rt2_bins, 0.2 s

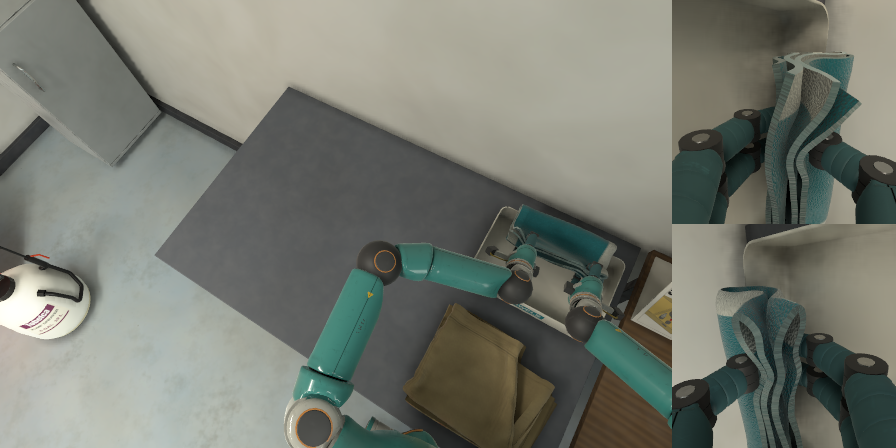R 702 -133 89, 76 -1 -66, -66 0 -76, 5, tips 0 -16 147, 12 6 147, -12 6 147. L 701 19 88, 75 0 -66, 66 0 75, 6, tips 0 16 147, 12 -7 147, -12 -7 147. Base. Camera 178 138 1170, 28 29 -92, 53 -84 -10

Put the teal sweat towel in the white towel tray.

0 125 128 124 129 130 127 255 128 128 128 128 128 128 128 128 128 125 128 123 128 130 128 255 128 128 128 128 128 128 128 128 128 128 128 128
